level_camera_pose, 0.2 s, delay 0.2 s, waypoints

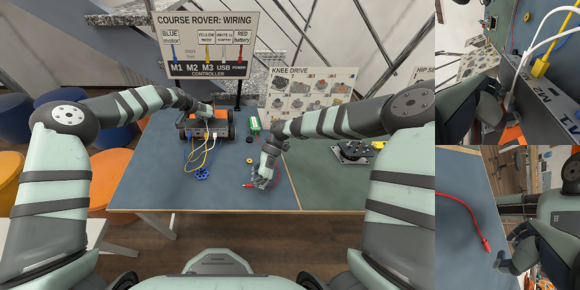R 132 492 260, -49 87 2, -2 1 -100, 14, tips 14 20 91, 14 58 91, 6 36 62, -8 34 55. L -52 434 533, -3 87 49, -100 0 -6, 9, tips 14 -24 90, 15 -53 89, 5 -37 59, -9 -34 53. Base. Head 0 49. Camera 546, 0 75 66, 100 0 0
R533623315451587502498501400014t500500500i500500500m500500500r500500500 L487608383497587549400500494009t500500500i500500500m500500500r500500500 B500500500 E500500

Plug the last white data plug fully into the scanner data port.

Rr500500499 L487608383497587549400500494015t500504500i499494502m500500502r500500501 E500498
